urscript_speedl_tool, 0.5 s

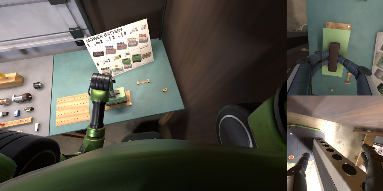R 215 899 -76, 12 85 -51, 40 -51 -76, 126, tips 0 -75 145, 12 74 147, -12 74 147. L -188 719 310, 2 100 -7, -21 7 97, 18, tips 0 13 144, 12 -21 146, -12 -21 146. Base. Head -7 68. Camera 1722, 0 93 37, 100 0 0

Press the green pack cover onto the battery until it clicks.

speedl(in_tool([0.000, 0.001, 0.001, 0.00, 0.00, 0.00]), a=5) # right
rq_move(1) # right
set_thumb([0.000, 0.000, 0.000]) # right
set_index([0.000, 0.000, 0.000]) # right
set_middle([0.000, 0.000, 0.000]) # right
speedl(in_tool([0.001, -0.001, 0.016, 0.00, 0.00, 0.00]), a=5) # left
rq_move(250) # left
set_thumb([0.000, -0.005, -0.005]) # left
set_index([0.000, -0.002, 0.002]) # left
set_middle([0.000, -0.004, 0.004]) # left
set_base([0.000, 0.000, 0.000])
set_head([0.00, 0.00])
